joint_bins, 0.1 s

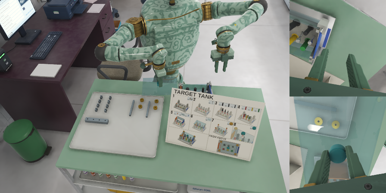R joints 105 51 -92 122 131 -111 19, 414 -202 161, 1 0 -100, -100 4 -1, 29. L joints 122 36 -107 111 127 -93 89, 470 139 194, 14 -2 -99, 19 98 1, 34. Torso joints 307. Base. Camera 1312 -477 1056, -67 13 -73, 28 96 -8

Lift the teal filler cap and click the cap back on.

128 129 128 128 128 128 127 0 124 112 129 114 133 127 126 79 128 128 128 128
